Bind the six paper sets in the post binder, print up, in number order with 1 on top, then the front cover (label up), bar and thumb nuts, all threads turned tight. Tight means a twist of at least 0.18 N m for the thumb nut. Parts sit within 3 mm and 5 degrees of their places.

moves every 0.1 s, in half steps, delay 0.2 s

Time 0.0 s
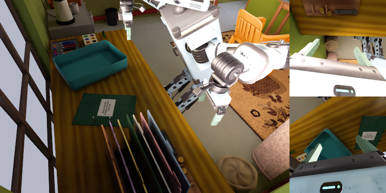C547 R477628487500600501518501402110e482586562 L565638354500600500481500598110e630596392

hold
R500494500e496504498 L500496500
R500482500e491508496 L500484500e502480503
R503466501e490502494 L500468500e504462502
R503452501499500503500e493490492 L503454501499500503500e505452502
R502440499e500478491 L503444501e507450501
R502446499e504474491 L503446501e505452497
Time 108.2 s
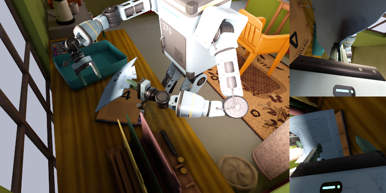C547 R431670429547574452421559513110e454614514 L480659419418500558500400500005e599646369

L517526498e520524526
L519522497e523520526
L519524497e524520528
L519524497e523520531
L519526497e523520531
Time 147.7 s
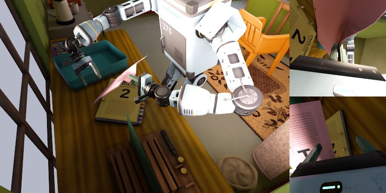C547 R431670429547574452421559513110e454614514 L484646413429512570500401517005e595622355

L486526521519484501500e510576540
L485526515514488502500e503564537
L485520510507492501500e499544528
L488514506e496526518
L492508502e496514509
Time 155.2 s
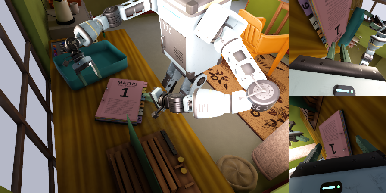C547 R431670429547574452421559513110e454614513 L505671403442551563455415527017e607616357

L503468437483534498500
L503470437483534498500
L503470436481534499503
L503470436480534497500
L503470436482532496500
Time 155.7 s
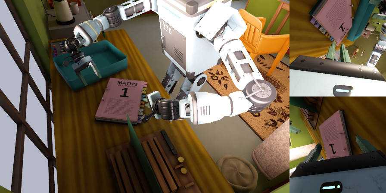C547 R431670429547574452420559513110e454614513 L505662386464563569466422553018e601615355

L503468436483532498500
L504468435481534499500
L504470435480534497500
L503470433482534496500
L502470434483534498500
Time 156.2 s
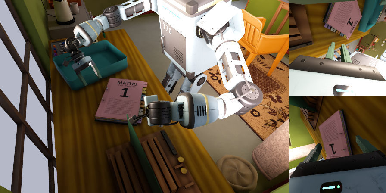C547 R431670429547574452420559513110e454614513 L506653368487575565484434573020e589616353

L501470432481534499503
L502470431480532497500e445464499
L501470432480532497500e447450498
L501472436480534497500e455440501
L500478444480534497500e461440502
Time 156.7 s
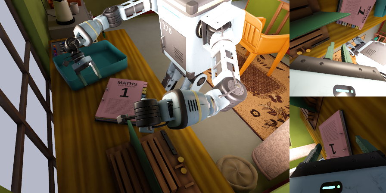C547 R431670429547574452420559513110e454614513 L507645351505584555505445583023e573611353

L499482451479532499500e471448504
L498490458479532499500e474464507
L497496468478532498500e480470506
L495500473478532498500e487470505
L496500475479532499500e492470502
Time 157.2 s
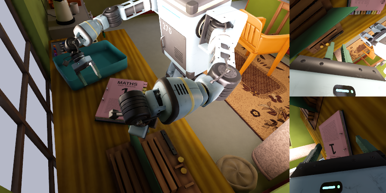C547 R431669429547574452420559513110e454614513 L507639336522592533533461586023e563597354

L495496473479532499500e497476504
L496500475479532499500
L494500476479532499500
L493498474479532499500
L493498474479532499500
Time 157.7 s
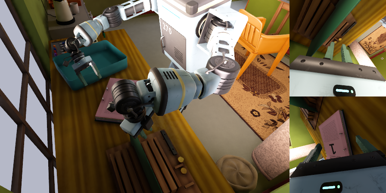C547 R431670429547574453421559513110e454615514 L506639329529595507558477578023e561591355

L493498474479532499500
L493496474479532499500
L492496475481532499500
L492496475481530499500
L492496477482528500500
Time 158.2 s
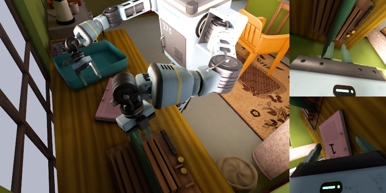C547 R431670429547574452421559513110e454614514 L504638322528594480579489561023e562590354

L494498480484524499500
L495498487488518499500
L495498491491512500500
hold
L499500498500502500500
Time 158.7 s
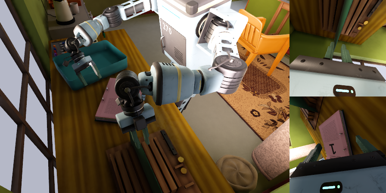C547 R431670429547574452421559513110e454614514 L502637317523590462590496543023e565589354

hold
hold
L501502502
hold
hold
hold
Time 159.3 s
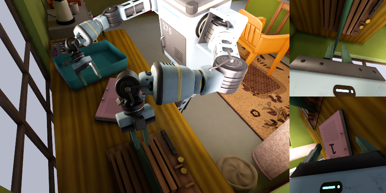C547 R431670429547574452421559513110e454614514 L502637316522589460591496541023e565589353

L500508500
L502520499500500500497
L502534499e502508499
L503544501e502508499
L501546502
L501542502
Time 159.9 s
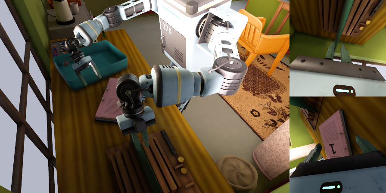C547 R431670429547574452421559513110e454614514 L502642316522589460591496541020e566591353

L501530502
L500518500500500500497
L500508500500500500497
hold
L500498500500500500483
